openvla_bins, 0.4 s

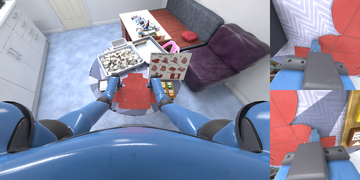R 175 -7 1002, 0 47 88, 100 2 -2, 0. L -177 -16 1006, -1 47 88, 100 2 -1, 0. Base. Head 0 62. Camera 897, 0 -47 -88

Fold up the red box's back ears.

125 122 116 128 128 128 1 131 121 117 128 128 128 0 128 128 128 128 128
